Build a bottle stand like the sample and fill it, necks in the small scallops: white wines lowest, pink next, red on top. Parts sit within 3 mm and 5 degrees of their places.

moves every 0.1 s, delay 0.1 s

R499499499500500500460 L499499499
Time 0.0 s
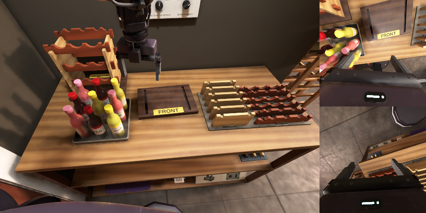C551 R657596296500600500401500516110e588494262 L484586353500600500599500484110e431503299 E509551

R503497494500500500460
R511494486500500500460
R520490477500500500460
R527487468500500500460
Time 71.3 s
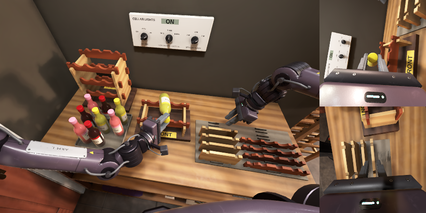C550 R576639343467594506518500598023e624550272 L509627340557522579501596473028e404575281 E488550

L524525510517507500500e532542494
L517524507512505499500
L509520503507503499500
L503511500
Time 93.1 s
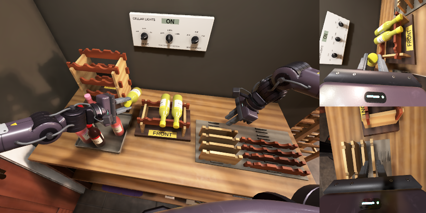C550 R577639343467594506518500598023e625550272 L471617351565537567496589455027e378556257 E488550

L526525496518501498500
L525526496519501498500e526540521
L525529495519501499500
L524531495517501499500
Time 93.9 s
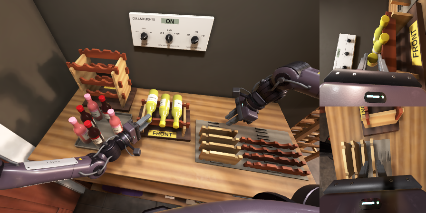C550 R576639343467594506518500598023e624550271 L489640349568502574500600498027e398588268 E488550

hold
hold
hold
L500506499503500499500
L500513499
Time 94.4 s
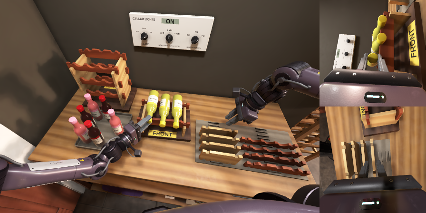C550 R576639343467594506518500598023e624550272 L490642349568501574500600499027e398589268 E488550

L499512499
L499507500502500500500
hold
L499500498
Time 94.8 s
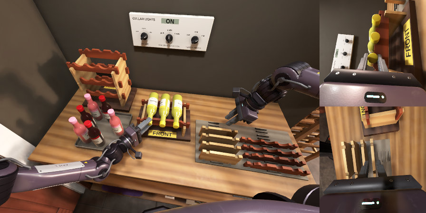C550 R576639343467594506518500598023e624550272 L490647350568499573500600501027e402593268 E488550

hold
hold
L499499498500500500520
hold
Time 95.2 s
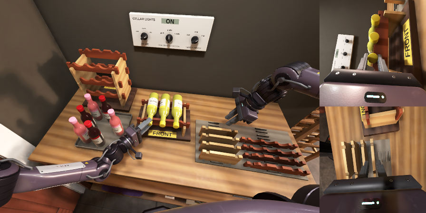C550 R576639343467594506518500598023e624550272 L490648350568499574500600501027e402593268 E488550

hold
hold
L499500499
hold
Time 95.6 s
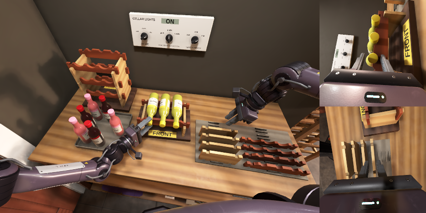C550 R576639343467594506518500598023e624550272 L490648350568499574500600501047e402593268 E488550

R499501499500500501500 L498499498
R498511499501500505500 L492498491e495496499
R497522499501500509500 L484498482e488493494
R497525499502499510500 L477499472497500500500
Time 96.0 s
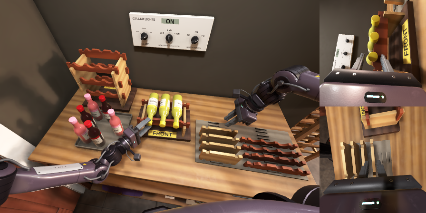C550 R576643343462592507518500598023e624551272 L488647347568499574500600501047e401592267 E488550

R497523499502499509500 L473499466492499500500e469487475
R498513499 L475500465488499500500e468483474
L479502467485500501500e472480477
L483503470483500501500e475481475
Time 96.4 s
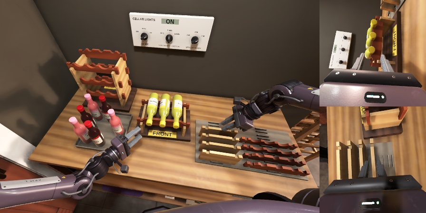C550 R575651344453588507516500599023e624552273 L477648333567510574499599487047e389587258 E488550

L485503472483499500500e478482474
L486503472483499500500
L485503472483499501500
L485503472483500501500
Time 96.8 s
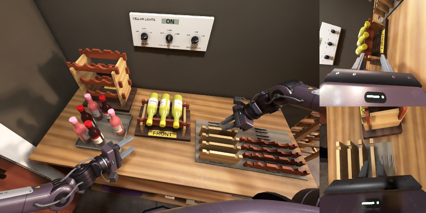C550 R575651344453588508517500599023e624552273 L471650321565530570499592461047e379578247 E488550

L486503473483500501500
L487503473483499501500
L487503474484499501500e491486475
L489502479487499500500e494490480
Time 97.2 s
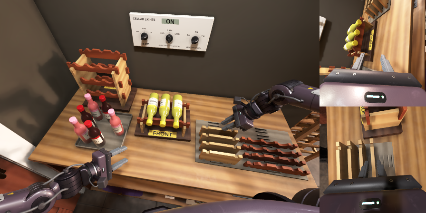C550 R575651344453588508517500599023e624552274 L465651310564548560498579439047e373569238 E488550

L492501484491500500500
L496500492496500500500
hold
hold
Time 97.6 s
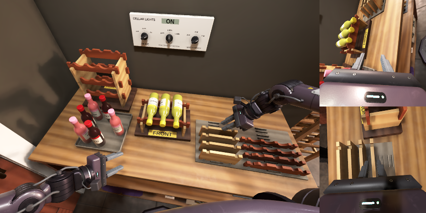C550 R575651344453588508517500599023e624552274 L462651305563554555499572431047e371565231 E488550

hold
hold
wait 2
L500500500
hold
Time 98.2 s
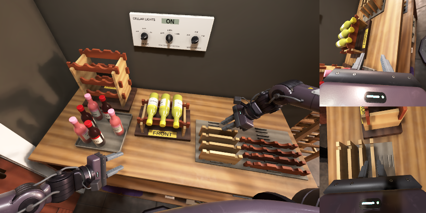C550 R575651344453588508517500599023e624552274 L462652304563554555499572431047e371565231 E488550

hold
hold
R500511499
R500524499
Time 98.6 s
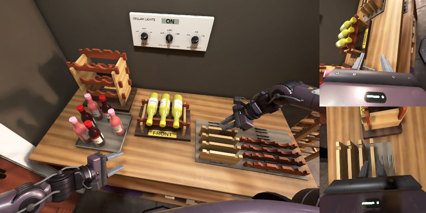C550 R575651344453588508517500599023e624552274 L462652305563554555499572431047e371565231 E488550

R499527499500500501500e493508513
R499524499
R500514498
hold
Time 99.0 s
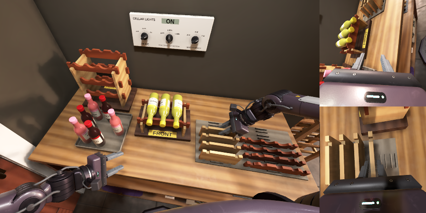C550 R575662344452587507517501599023e622554278 L462652305563554555499572431047e371565231 E488550

L499499498
R499498499501500500477
hold
hold
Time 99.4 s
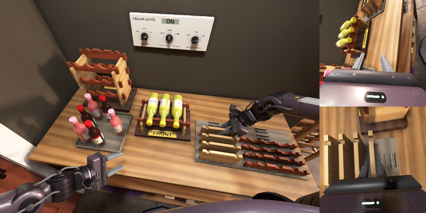C550 R575663344452587508517500599023e622555278 L462652305563554555499572431047e371565231 E488550

R500500499
hold
hold
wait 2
R500490499
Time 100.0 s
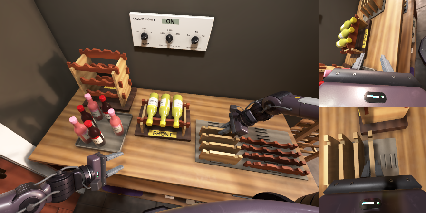C550 R575663344452587508517500599012e622555278 L462652305563554555499572431047e371565231 E488550

R499478499500501499500
R492466501500504500500
R485459503500508500500
R477458507500513500500
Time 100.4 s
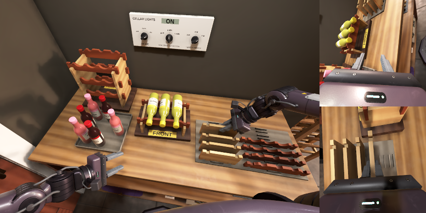C550 R574654344452587510520500598012e624553274 L462652305563554555499572431047e371565231 E488550

R470460509500517500500
R468463509500518500500
R467465510501518500500
R467468510501518500500
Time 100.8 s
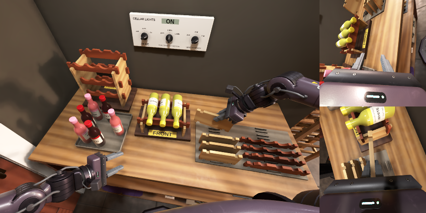C550 R563637348456588521542500591012e625552270 L462652305563554555499572431047e371565231 E488550

R466470509501518501500
R464473509500519501500
R462477510500519500500e484488532
R459483510500519500500e478485539
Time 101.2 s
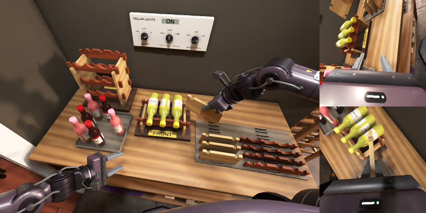C550 R548624353464587533566499575012e623550276 L462652305563554555499572431047e371565231 E488550

R456488511500519501500
R454492510500518501500
R452494510500518500500
R452496510500519500500
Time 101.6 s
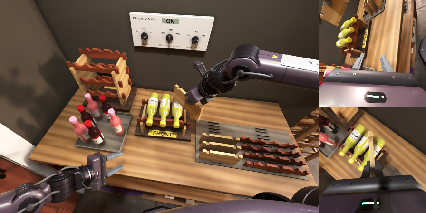C550 R529619358474587541584500554012e611544294 L462652305563554555499572431047e371565231 E488550

R452498510500519501500
R451500510500519501500
R451500510501519501500e431495531
R452503509501519500500e430497523
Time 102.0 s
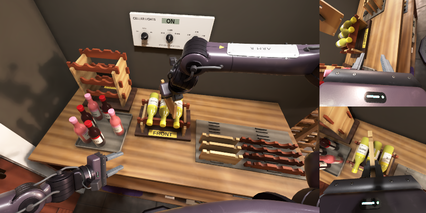C550 R508618363486587547596500528012e587541312 L462652304563554555499572431047e371565231 E488550

R453506509500519501500
R456515507500518501500e429506509
R463522506501516500500e434507502
R476524504501511500500e452511499
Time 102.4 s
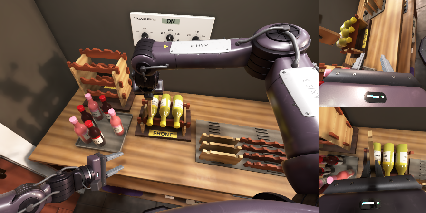C550 R487622368500587549600500500012e557541320 L462652304563554555499572431047e372565231 E488550

R489522502500505501500e475512499
R498513500500502501500
R502503500
hold
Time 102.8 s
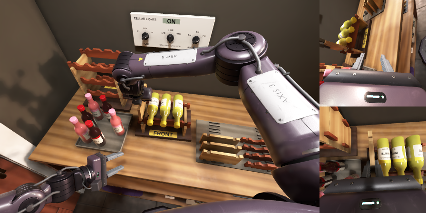C550 R480631369506587549599500488012e544545319 L463652304563554555499572431047e372565231 E488550

hold
hold
R502504499
R503508499
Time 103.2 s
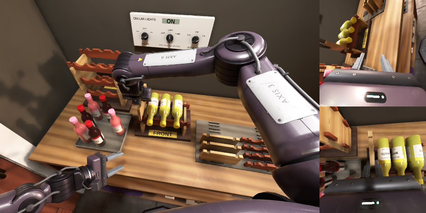C550 R480631369505587549599500488012e544545319 L462652304563554555499572431047e372565231 E488550

R503509499
R502508499
R501507499
R501506499
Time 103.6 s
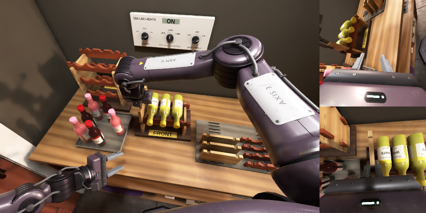C550 R480635369505587549599500489012e543547319 L462652304563554555499572431047e372565231 E488550

R501506499
R501507499
hold
R501500499
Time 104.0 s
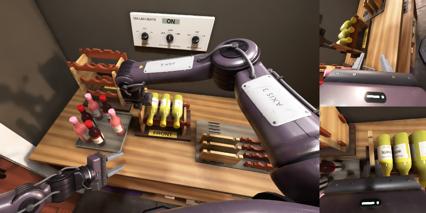C550 R480639369506587549599500489012e543549320 L462652304563554555499572431047e372565231 E488550

hold
hold
R501500499500500500513
hold
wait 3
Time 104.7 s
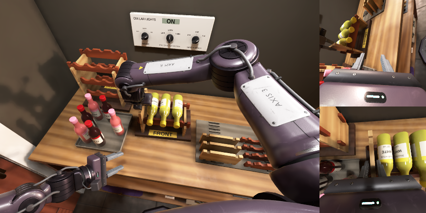C550 R480639369506587549599500489025e543549319 L462652304563554555499572431047e372565231 E488550

hold
R501492499
R501480499
R503474498500499500500
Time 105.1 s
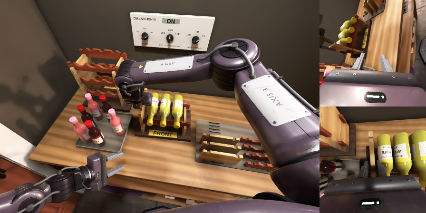C550 R480637369506587549599500489025e543549319 L462652304563554555499572431047e372565231 E488550

R507477497500498500500
R515485495499494500500
R527493491499488500500
R536499487499484499500
